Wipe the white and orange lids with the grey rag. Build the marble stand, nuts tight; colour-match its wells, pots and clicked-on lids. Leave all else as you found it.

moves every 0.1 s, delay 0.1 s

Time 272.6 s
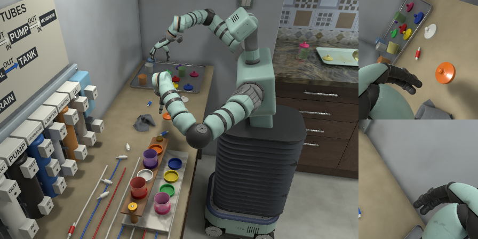C536 R478655607500600500400500493062t512502605i520577606m505576605e545620669 L479683534480598496494494400066t513500604i520421605m505422605e516660452

R516484546 L499503554500497509500
R515485545 L499503553500497509500
R514486543500500500500 L499503552500496510500e476509548
R513487539 L499503552500496510500e480509551
R511489530 L499504553500497509500
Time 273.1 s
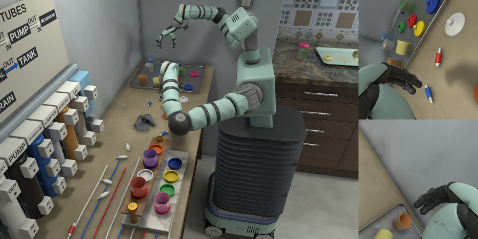C536 R485648633500600500400500493062t512502605i520577606m505576605e563622683 L478685564464593492502493400066t513500604i520421605m505422605e500663475

R508492519500501500500 L499504552500497509500
R504496509 L499504551501497509500
L498504552501497509500
L498504552501497510500
L499504551501497510500
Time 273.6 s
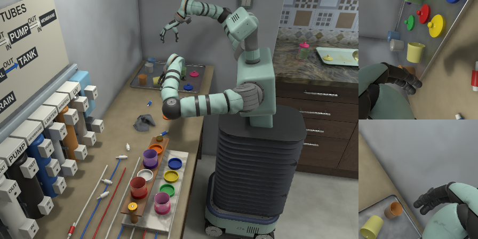C536 R489645643500600500400500494062t512502605i520577606m505576605e570623686 L476688593450586490509493401066t513500604i520421605m505422605e494665504

L499504551501497509500
L498504551501497509500
L498504551501497510500
L498505550501498510500
L498508548501498509500
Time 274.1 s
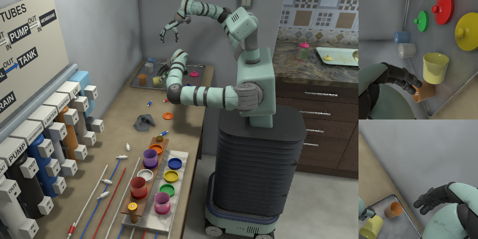C536 R488645643500600500400500494062t512502605i520577606m505576605e569623686 L474690622437577486517496401066t513500604i520421605m505421605e499665533

L499511544501498508500
L499512530501499506500e521497531
L499512515501499504500e512495517
L499507505e506497508
L500502500501500501500
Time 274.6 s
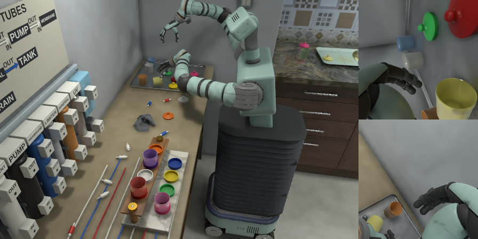C536 R489645643500600500400500494062t512502605i520577606m505576605e569623686 L473696643429568485520499402066t513500604i520421605m505421605e511663553

hold
hold
hold
hold
R501498498 L500498497
